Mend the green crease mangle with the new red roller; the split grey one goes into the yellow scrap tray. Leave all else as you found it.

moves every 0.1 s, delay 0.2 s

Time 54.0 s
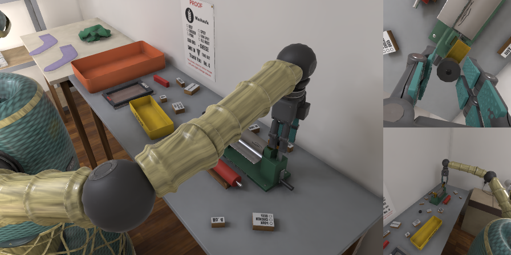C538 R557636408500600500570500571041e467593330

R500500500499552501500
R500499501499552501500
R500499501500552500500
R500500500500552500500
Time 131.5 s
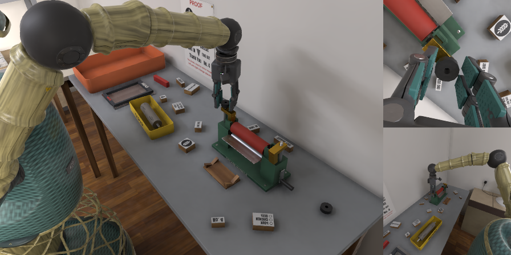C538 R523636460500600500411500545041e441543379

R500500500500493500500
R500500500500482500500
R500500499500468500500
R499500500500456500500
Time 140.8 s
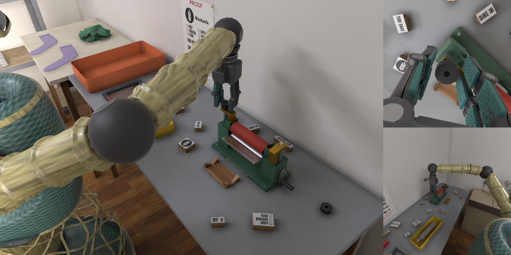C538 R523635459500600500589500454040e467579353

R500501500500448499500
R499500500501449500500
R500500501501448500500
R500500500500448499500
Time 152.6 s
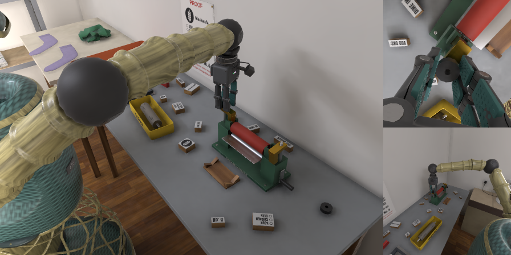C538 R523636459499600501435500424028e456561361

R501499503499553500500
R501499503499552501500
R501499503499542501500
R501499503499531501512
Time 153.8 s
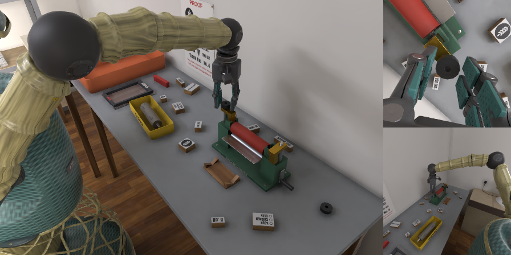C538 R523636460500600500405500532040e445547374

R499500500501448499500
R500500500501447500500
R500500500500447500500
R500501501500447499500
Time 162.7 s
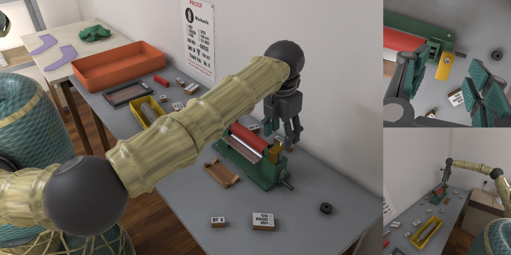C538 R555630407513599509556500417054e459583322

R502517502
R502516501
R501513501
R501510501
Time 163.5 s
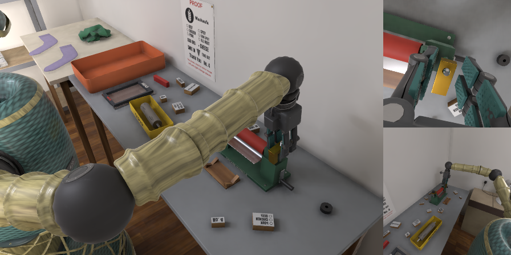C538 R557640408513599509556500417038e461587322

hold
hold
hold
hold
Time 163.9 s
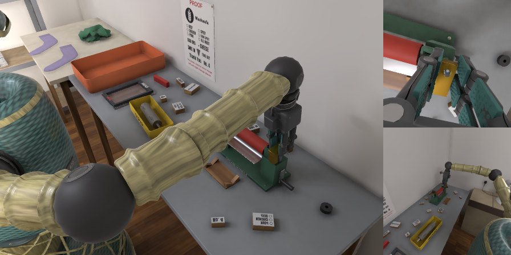C538 R557640408513599509556500417022e461587322

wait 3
R500498500498500504500
R500496500496500507500
R500495501495500508500
R500493501495499508500
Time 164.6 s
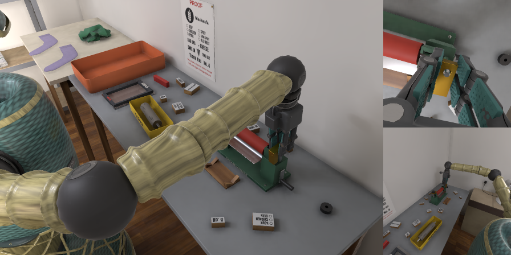C538 R557640408508600506556500417022e462587326

R501490500496500505500
R500488501498502502500
R499490500499511501500
R500496500500522500500
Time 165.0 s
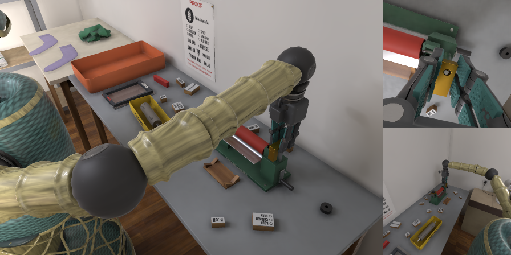C538 R557636408500600500555500416022e464585332

R500499501500535500500
R500499500499546501500
R500499500499551501500
R500499501500551501500
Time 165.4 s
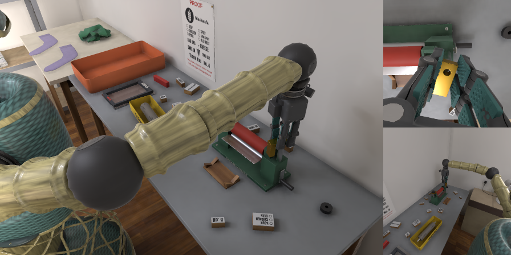C538 R557635408500600500507500400022e463581334

R499498500500551500500
R499498500499550500500
R500498501499541501500
R500499501500529501500
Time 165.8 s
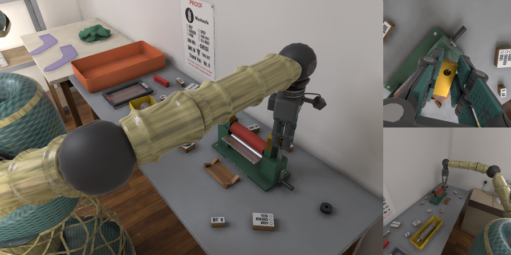C538 R557635408500600500443500418022e461577336

R500500500500516500500
hold
R500502500
R500506500
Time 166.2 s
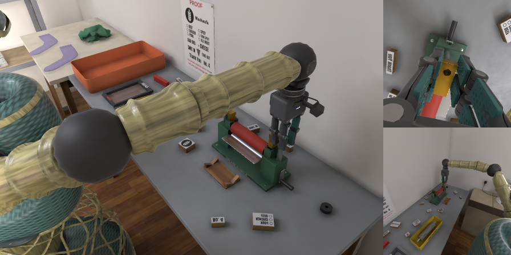C538 R557635408500600500417500444022e459573338

R500508500
R499508500
R499507500
R500506500
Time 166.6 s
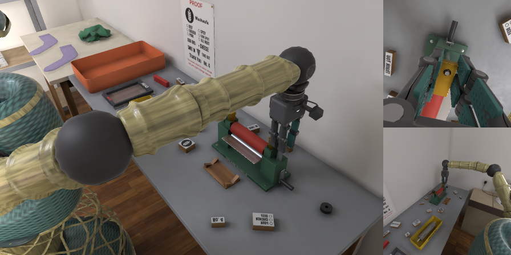C538 R557639408500600500417500444022e460574338

hold
hold
hold
R500500500500500500519
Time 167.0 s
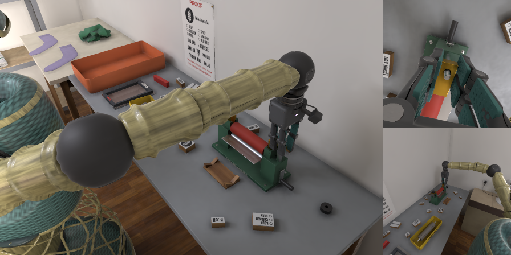C538 R557641408500600500417500444022e460575337

hold
hold
hold
hold
hold
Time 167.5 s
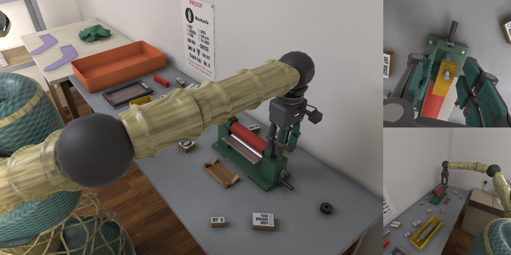C538 R557641408500600500417500444041e460575337

R500486501
R501474499500499500500
R506471492500495500500
R514478483500489500500
R523490475500485500500
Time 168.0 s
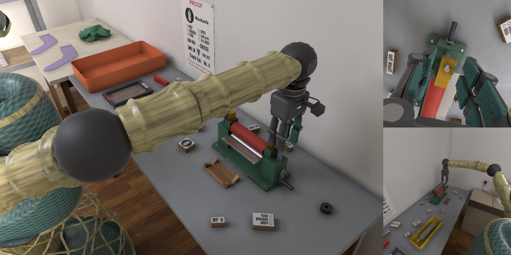C538 R558633407500600500418500443041e460573338

R526500472500482500500
R527503471500481499500
R526505471500481499500
R524507474500481499500
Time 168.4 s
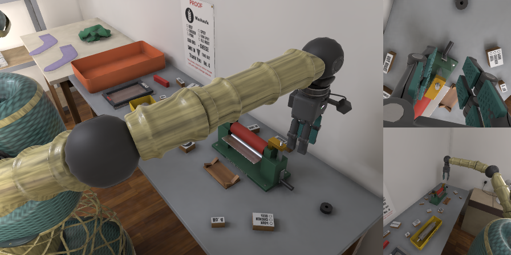C538 R570630395500600500437500423041e463579339

R521511477500481499503
R518515480499481499500
R516518482499481499506
R513523487500482500500
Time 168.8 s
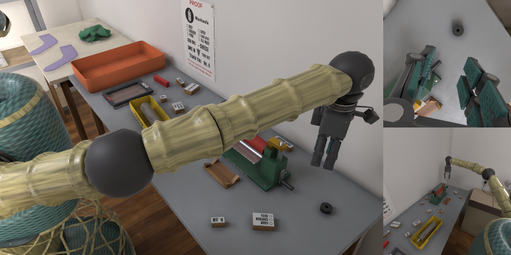C538 R578633386500600501458501409044e467585340

R510526490500482500507
R507530492500481499500
R504533495500481499506
R502535497500482499500
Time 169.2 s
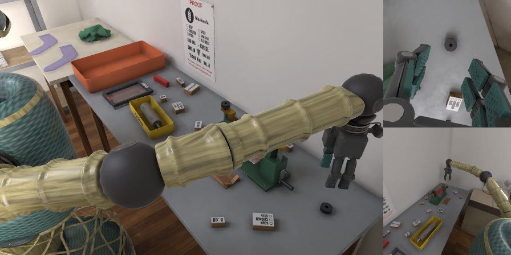C538 R584644380499600500486500401057e471593341

R501535500500483499500
R499529501500487500503
R500520500500491500500
R500510500
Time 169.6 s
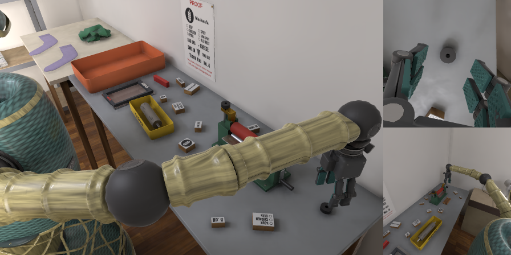C538 R585659379500600500513500401066e472601337

R499502500500498499500
hold
hold
hold
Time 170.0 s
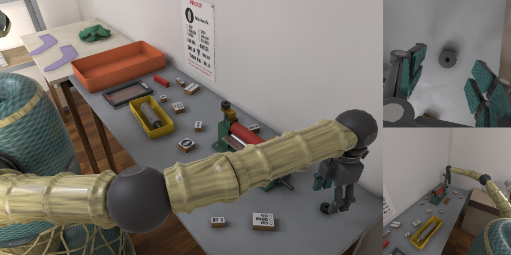C538 R585663379500600500519500402067e473603336

hold
R500508500500501500485
R501517500500501501476
R501521500500500501500
R500518501
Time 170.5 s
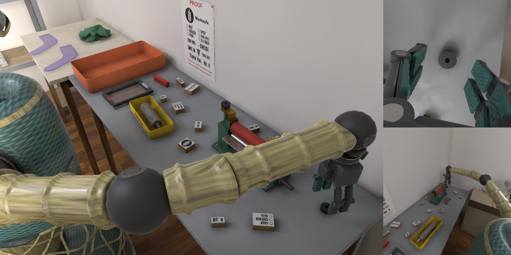C538 R585665379500600500519500402060e473603335

R499514500
R500512500
R500508500
hold
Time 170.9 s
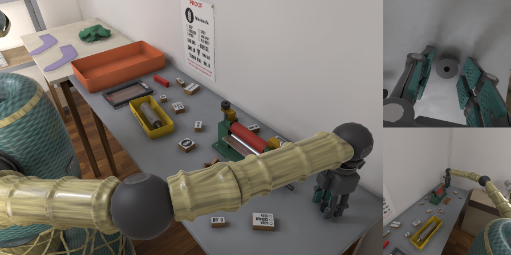C538 R585673379500600500519500402043e474607335

hold
R500499501499500500478
hold
hold
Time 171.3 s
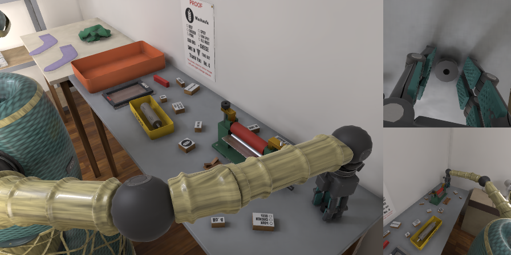C538 R585674379500600500519500402043e474608335

hold
R499500500
R499500500500500500491
hold
hold
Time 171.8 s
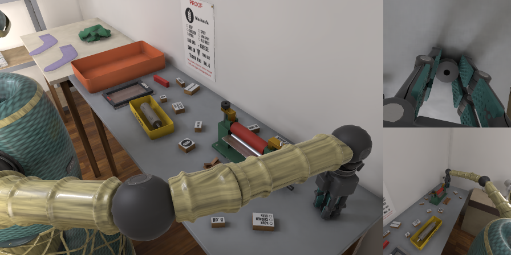C538 R585674379500600500519500402028e474608335

R500486501
R500472501500499500500
R496462504500494499500
R493460507500489499500
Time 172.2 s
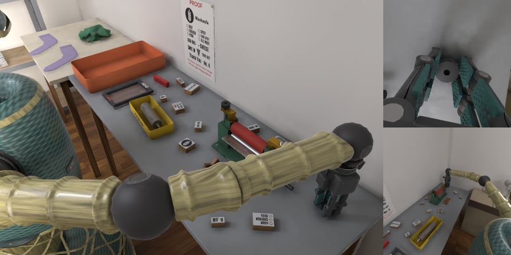C538 R585671379499600500519500402027e474607335

R491463509500485500500
R489467511500482501500
R488470512500481501500
R488470511501482500500
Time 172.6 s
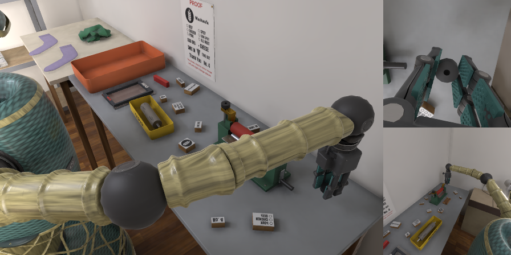C538 R582654382500600500537500407027e471599335

R488471512501481500500
R488472512500481500500
R487475513500482500500
R485478514500481500500
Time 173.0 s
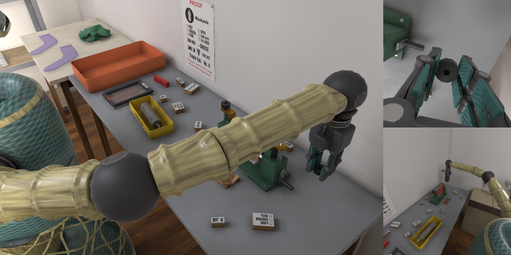C538 R576641387500600500562500421027e469593335

R484482515500481500500
R483486517500482500500
R482489518500482500500
R481491518500481500500
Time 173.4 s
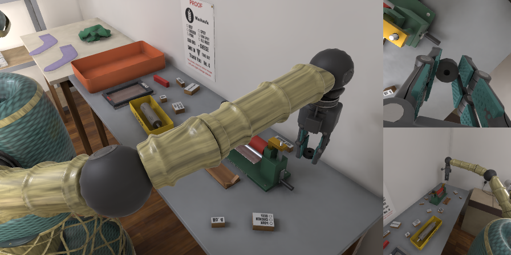C538 R570632393500600500581500442027e466588334

R480495519501481501500
R480499519501483501500
R484501516500487500500
R488501512500491500500
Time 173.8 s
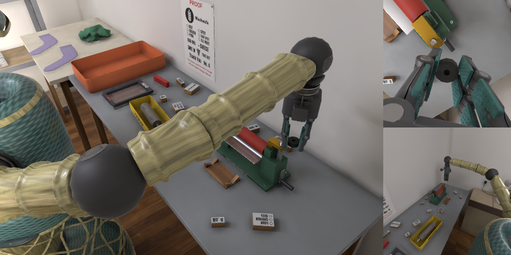C538 R561630401500600500594500467027e464586331

R494501506500495501500
hold
R500500500
hold
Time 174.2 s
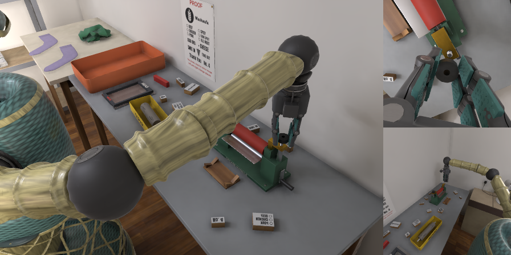C538 R556630405500600500598500479027e463585330

hold
hold
R502502505
R503504510
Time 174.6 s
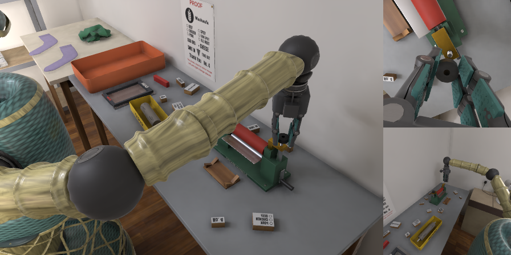C538 R556630405499600500598500479027e464585330

R503505510500500499500
R501504506
R500504503
R500505501
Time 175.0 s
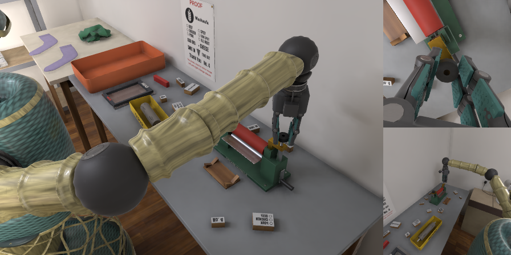C538 R557632408500600500598500479027e465586332

R500507501
R500508500
hold
hold
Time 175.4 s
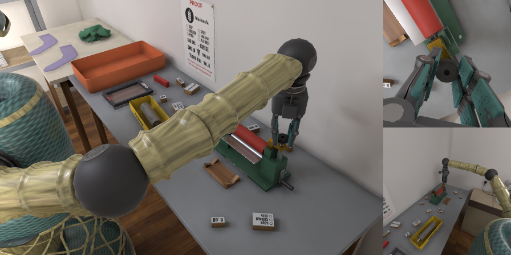C538 R557634408500600500598500479027e465587332

R501502501500511500500
R501502501500524500500
R501502501500538500500
R501502501500548501500
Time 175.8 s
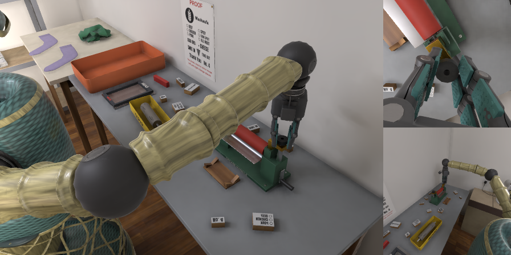C538 R557635408500600500595500467027e465587332

R501502501500553501500
R501502501500554501500
R501502501500554501500
R501502501500555501500
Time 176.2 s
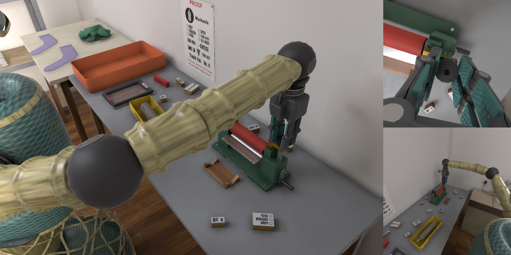C538 R557635408501600500550500414027e463582334

R501502501500554501500
R501501502500553501500
R501501502500554501500
R501501502500554501500
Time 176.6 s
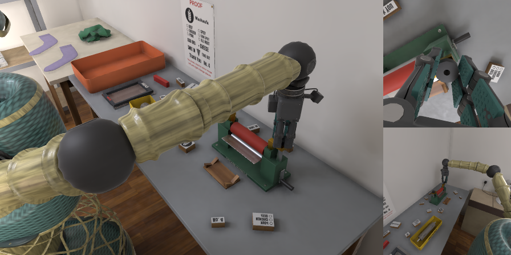C538 R557635408500600500462500407027e460575337

R501501502500554501500
R501501502500554501500
R501501502500554501500
R502501502500554502500
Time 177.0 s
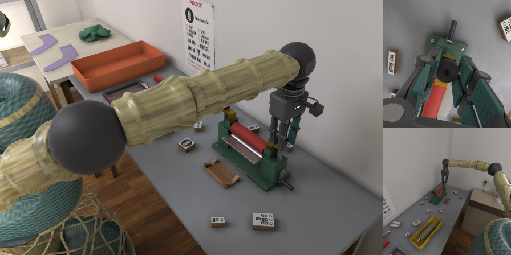C538 R557635408501600500411501454027e458570340

R502501502500554502500
R502501503500553502500
R502501503500543501500
R502501502500531501513
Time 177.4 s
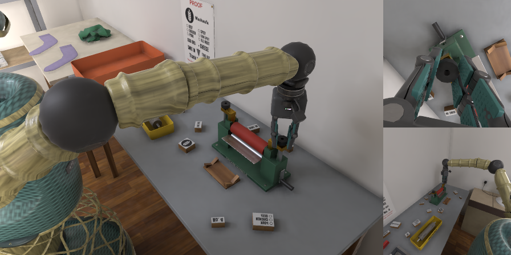C538 R557635408500600500405500533027e455563346

R502501502500517501500
hold
hold
R499499500500498499500
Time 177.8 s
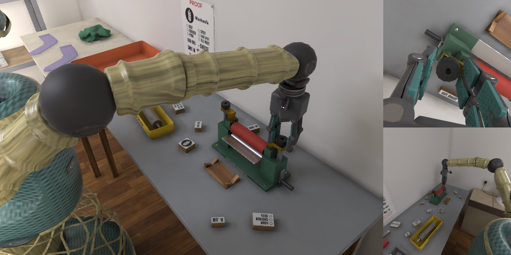C538 R558636409500600500425500566040e454560351

R500500501500489499500
R500500501500477500500
R500500500500462500500
R500500499501451500500
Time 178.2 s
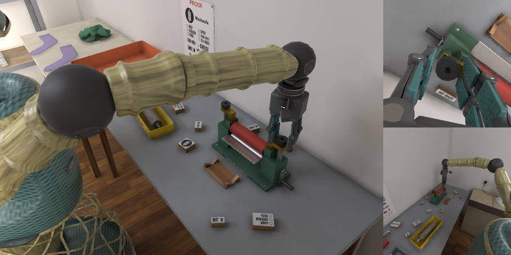C538 R557635409500600500417500556040e454560350

R499499499501447499500
R500500500500446499500
R500500500500446499500
R500500501500446500500
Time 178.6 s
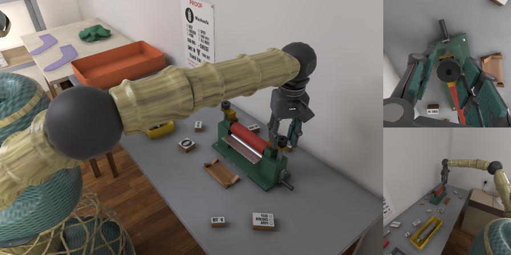C538 R557635408500600500401500487040e457566344

R499500500500446500500
R499500500501446499500
R500500500501446499500
R500500499500447499500
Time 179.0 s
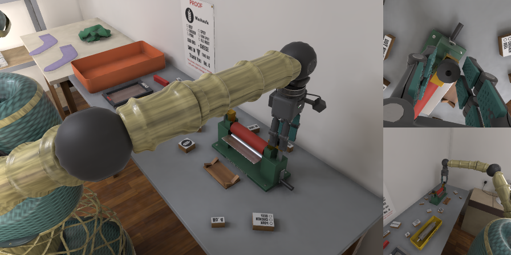C538 R557635409500600500442500419040e460573339

R500500500500448499500
R500500501500448500500
R499500500500449500500
R500500500500449499500
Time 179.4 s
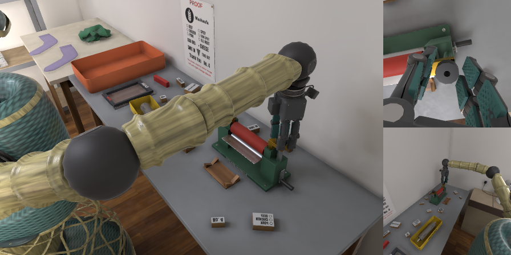C538 R557635408500600500519500402040e462579335

R500500500501449499500
R500500501501449500500
R500500500500449500500
R499500501500448499500
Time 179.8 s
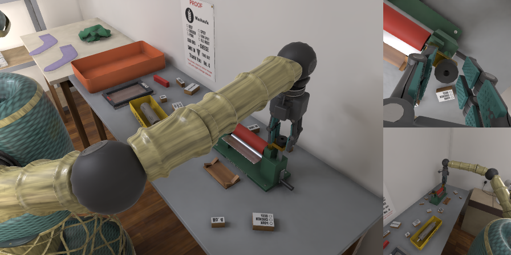C538 R557635408500600500582500443040e464585333

R500499501500449499500
R500500500500449500500
R500500500500449500500
R499500500501449499500
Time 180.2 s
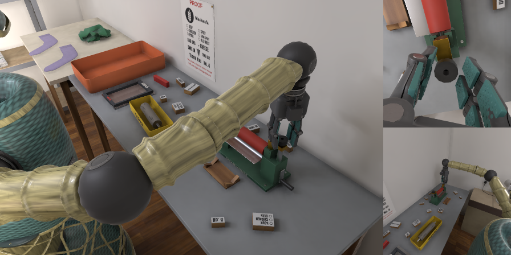C538 R557635409500600500598500518040e466590331

R499500500501449499500
R500500500500448499500
R501500500500449499500
R500500501500449500500
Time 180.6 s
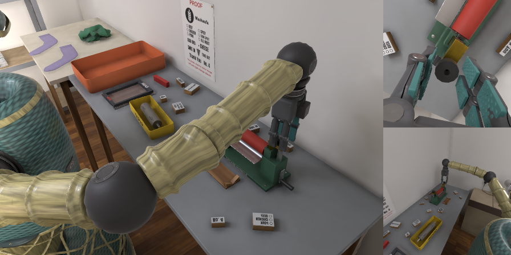C538 R557635408500600500557500582040e467594330

R500500500500452500500
R500499500500461499500
R499499500500472499500
R499500500500486500500
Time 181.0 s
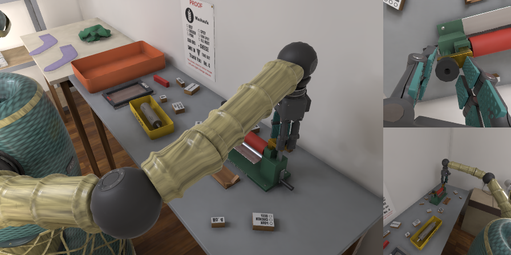C538 R557635408500600500481500598040e469598330

hold
hold
R500499501500500500480
hold
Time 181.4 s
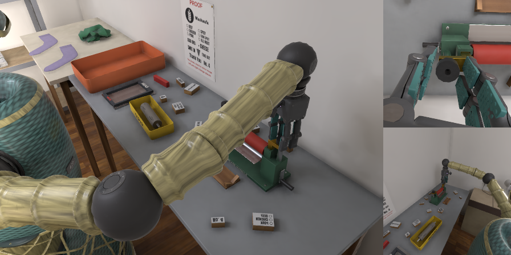C538 R557635408500600500469500595040e469599330

R500500500
hold
hold
hold
